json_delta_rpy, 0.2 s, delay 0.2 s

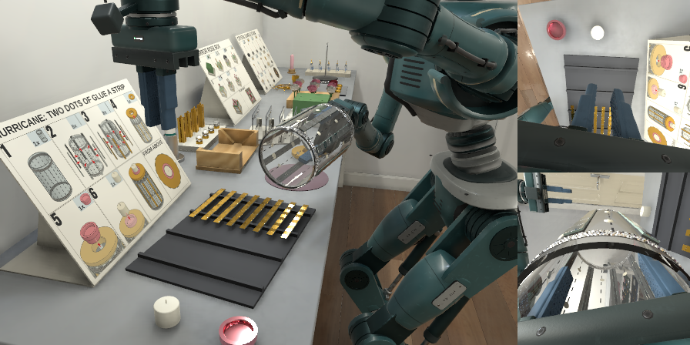R 331 140 184, 50 87 -2, 25 -17 -95, 82. L 562 401 298, 0 1 -100, 86 -51 0, 19. Base. Camera 397 950 459, 5 -92 -40, -100 -5 0

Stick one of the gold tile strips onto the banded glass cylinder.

{"right": {"position": {"x": 3.4, "y": -10.1, "z": -0.2}, "rotation": {"roll": 0.3, "pitch": -0.1, "yaw": 3.0}, "grip": 1.00}}
